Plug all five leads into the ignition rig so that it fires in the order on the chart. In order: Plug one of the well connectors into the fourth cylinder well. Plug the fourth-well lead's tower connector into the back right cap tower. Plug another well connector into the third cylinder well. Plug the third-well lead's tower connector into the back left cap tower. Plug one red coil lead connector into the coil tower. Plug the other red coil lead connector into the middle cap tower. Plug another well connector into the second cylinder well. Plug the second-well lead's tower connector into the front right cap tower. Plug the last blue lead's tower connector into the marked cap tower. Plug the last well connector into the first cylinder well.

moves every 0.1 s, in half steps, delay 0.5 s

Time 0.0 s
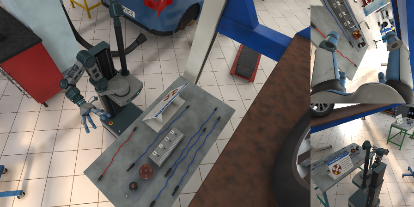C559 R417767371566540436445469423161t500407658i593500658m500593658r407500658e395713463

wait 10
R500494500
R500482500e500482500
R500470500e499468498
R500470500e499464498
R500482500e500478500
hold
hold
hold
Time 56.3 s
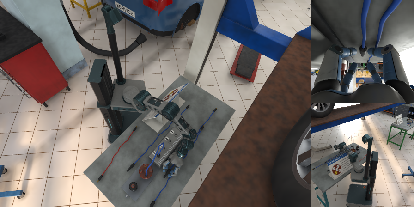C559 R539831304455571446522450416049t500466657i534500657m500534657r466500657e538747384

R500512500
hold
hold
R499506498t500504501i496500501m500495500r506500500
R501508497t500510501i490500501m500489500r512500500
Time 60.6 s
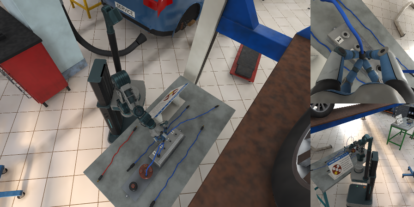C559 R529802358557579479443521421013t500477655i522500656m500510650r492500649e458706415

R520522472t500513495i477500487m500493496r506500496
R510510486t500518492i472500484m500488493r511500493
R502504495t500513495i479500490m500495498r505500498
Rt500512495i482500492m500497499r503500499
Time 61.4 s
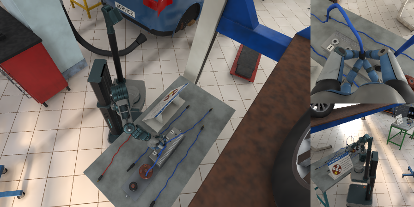C559 R528806344568572488439547436014t500477656i523500656m500510650r491500650e457710393

hold
hold
hold
hold
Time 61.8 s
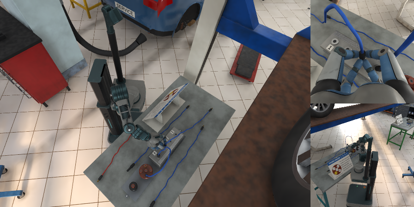C559 R528806344568572488439547436016t500477656i524500657m500511651r490500651e457710393

hold
hold
hold
hold
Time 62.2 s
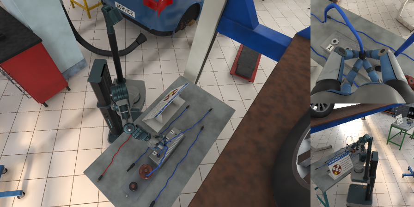C559 R528806344568572488439547436016t500477656i524500657m500511651r490500651e457710393

hold
hold
hold
R502504499500500494500
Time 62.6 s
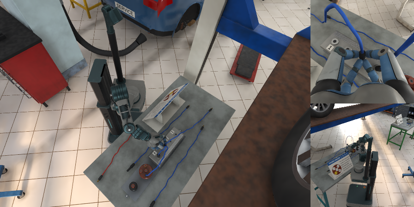C559 R528806344568572488439547436016t500477656i524500657m500511651r490500651e457710393

R502508499500500489500
R502512499502500489500
R502512499502500489500t500514494i478500489m500493496r506500496
R502512499t500513495i480500490m500494497r505500497
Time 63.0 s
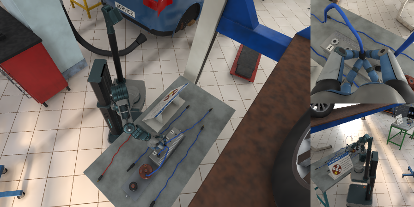C559 R528806344568572488439547436016t500477656i524500657m500511651r490500651e457710393

R500510500t500513494i478500489m500493496r506500496
R501508502t500517492i474500486m500489493r510500494
R501508502t500519490i470500483m500485491r514500491
R500510500t500518491i471500484m500487492r513500492
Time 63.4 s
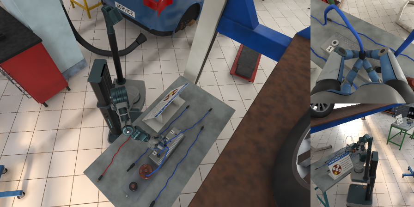C559 R529808344573568489443551436015t500477656i524500657m500511651r490500651e457712390

R500510500t500513494i479500490m500495497r505500498
Rt500512495i480500491m500496498r504500499
Rr504500498
Rm500494497
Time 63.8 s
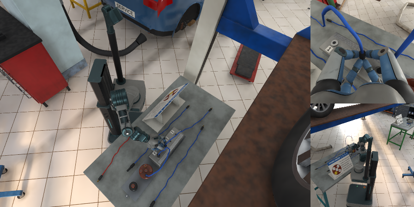C559 R529810344574566489444552436014t500477656i523500656m500510651r491500650e457713387

hold
hold
R500508500i480500491m500495498
R500516500
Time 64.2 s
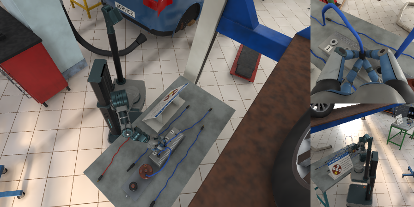C559 R529811344574566489444552436015t500477656i524500657m500511651r491500651e457714386

R500522500
R500522500
R498522501t500513494i479500490m500494496r505500497
R500522500t500516493i475500487m500490494r509500495
R498522501t500518492i472500485m500487492r512500493
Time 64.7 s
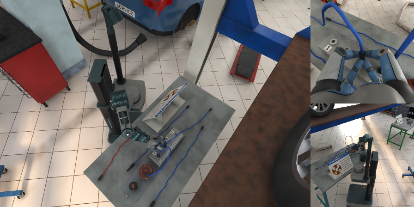C559 R529812344574566489444552436015t500477656i524500657m500511652r491500651e458714385

R500524500t500520490i469500482m500484490r515500490
R500526500t500522488i466500479m500481487r517500488
R500522500t500524486i463500476m500479485r520500485
R500518500t500524487r519500486
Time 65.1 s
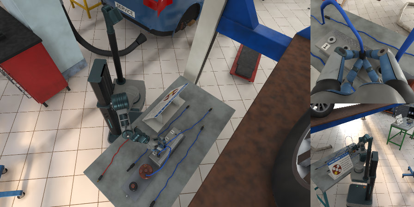C559 R529816344575565489444553436015t500477656i524500657m500511652r491500651e458716382

R500516500r519500486
R500512500
hold
hold
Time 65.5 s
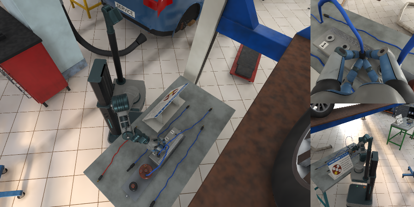C559 R529819344575565489444553436013t500478656i523500657m500510651r492500651e459718379

hold
hold
hold
hold
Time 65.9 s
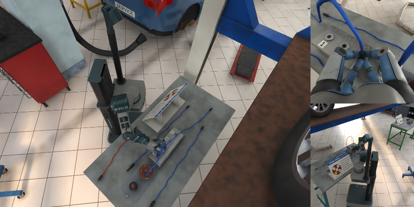C559 R529820344575565489444553436013t500478656i523500657m500510651r492500650e459718378

hold
R500506500
R500502500
R500500500
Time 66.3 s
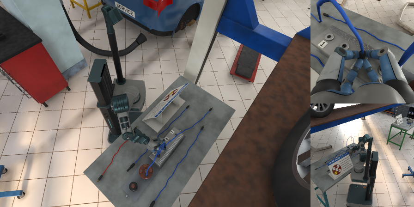C559 R529820344575565489444553436013t500478656i523500657m500510651r492500650e459718378

R500496500
hold
Rt500519491i469500482m500485490r513500491
hold
Rt500521489i466500479m500482488r516500489
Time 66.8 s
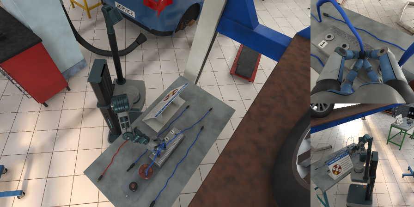C559 R529820344575566489444553436013t500478656i523500657m500510651r492500650e459718378

Rt500517491i472500484m500485490r514500490
R500498500t500506497i490500496m500495497r505500497
R500500500t500499500i501500500m500501500r499500500
Rt500497500i503500500m500503500r497500500
R500498500t500496500i505500500m500505500r496500500
R498498501t500492500i507500499m500513503r486500503
R494498502t500491501i507500500m500514505r484500505
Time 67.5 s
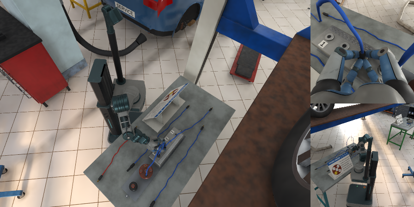C559 R529820344574566489444553436013t500478656i524500657m500510651r492500651e459718379

R492498507t500496501i503500500m500513504r485500505
R492498513i500500501r491500503
R487500517t500502500i499500500m500508503r492500503
R483500517m500508503r492500503
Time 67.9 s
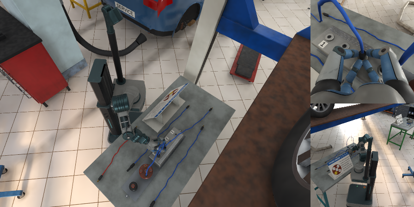C559 R529819344574566489444553436023t500473657i528500657m500515652r488500651e459718379

R476494515499496498500m500508503r491500503
R471490513497490499500i499500500m500508502r491500502
R464486513502490499500r493500502
R462482513506494500500m500501500
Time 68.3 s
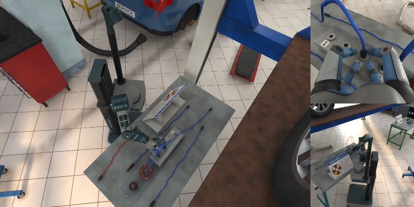C559 R527818346574566488444552436040t500468657i533500658m500526655r474500655e458717380

R457480516508496499500m500497499r502500500
R452484515508496499500r504500499
R467490510
hold
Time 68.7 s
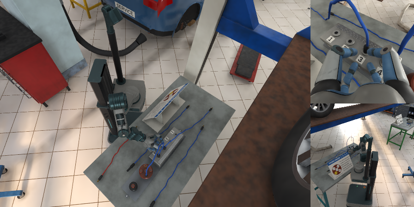C559 R522817348575565491447552433047t500469657i532500657m500534658r466500658e454716382

hold
hold
R489490493
R480476490500498500500
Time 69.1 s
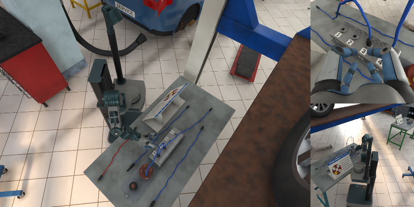C559 R512813352576565496449556435045t500469657i531500658m500533658r467500658e447714386

R488458496498498501500
R508442506494496500500e494480553
R533422520487492500500
R549404531485492499500
